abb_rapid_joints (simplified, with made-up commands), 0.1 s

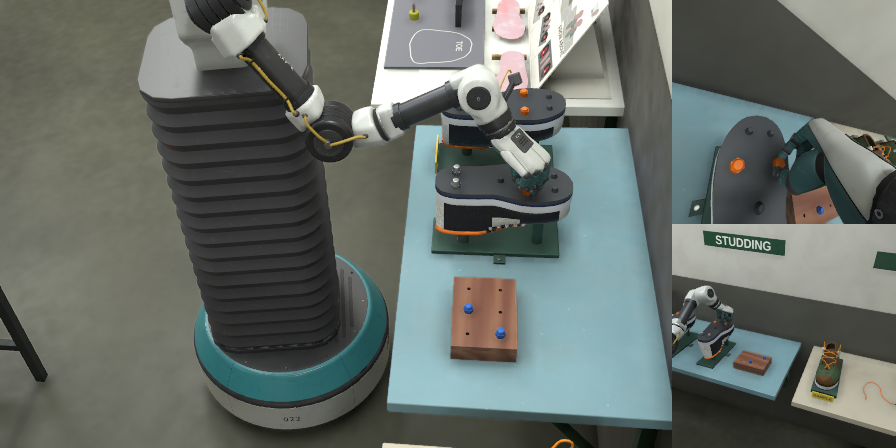R joints 28 11 86 -11 -83 35, 562 -366 181, 0 1 -100, 78 -63 -1, 3, tips 15 34 124, 16 60 126, 7 44 64, -10 41 57, -21 41 52. Torso joints 441. Base. Camera 265 -1600 1338, -4 71 -70, 100 -2 -8
MoveAbsJ [28.3,11.0,85.6,-10.7,-83.5,34.8], v10, fine, tool0;
g_MoveTo 3.2;
Set_thumb [15.3,33.6,123.9];
Set_index [16.4,59.6,125.6];
Set_middle [6.5,44.0,64.2];
Set_ring [-9.6,41.2,56.9];
Set_little [-21.4,40.5,51.9];
Set_torso [441.2];
Set_base [0.0,0.0,0.0];

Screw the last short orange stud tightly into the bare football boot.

MoveAbsJ [34.3,5.5,74.3,-28.0,-90.6,58.4], v800, fine, tool0;
g_MoveTo 0.0;
Set_thumb [16.8,47.9,119.4];
Set_index [18.6,44.2,119.9];
Set_middle [6.5,44.3,63.4];
Set_ring [-10.1,41.6,56.4];
Set_little [-21.2,41.0,51.6];
Set_base [0.0,0.1,0.0];
